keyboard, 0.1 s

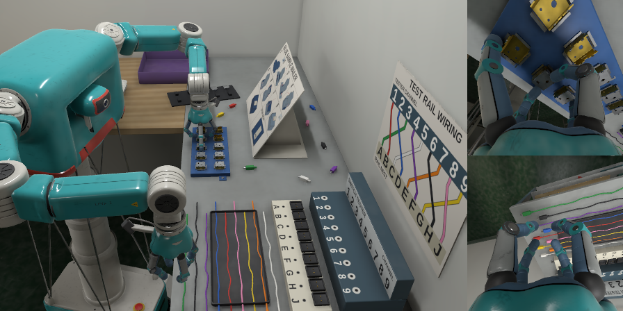R -111 703 580, -1 100 1, 83 0 56, 33, tips 0 -23 123, 22 0 123, 0 23 123, -23 0 123. L -106 841 1295, 0 100 0, 100 0 9, 24, tips 0 19 111, 79 0 120, 0 -18 111, -79 0 121. Base. Camera 870, 1 58 82, 100 -2 0

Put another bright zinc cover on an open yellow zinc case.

L> z4 thumb 0 2 0 middle 0 -2 0
